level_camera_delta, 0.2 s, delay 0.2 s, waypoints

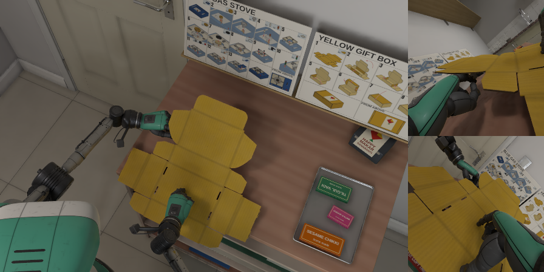R -99 1426 549, 18 92 35, 16 -38 91, 64, tips 15 -9 122, 15 96 126, 6 44 74, -10 40 66, -22 39 60. L -120 1409 804, 66 75 -6, -75 66 8, 0, tips 32 -78 94, 29 -110 121, 5 -40 64, -10 -37 59, -22 -38 55. Base. Camera 1437, -1 87 49, 100 2 0

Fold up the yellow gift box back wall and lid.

R502502503466501516498t500499501i501495501m500500500r500500500l500501500 L500504499500500500500t501501500i500500500m500500500r500500500l500500500 B500500500
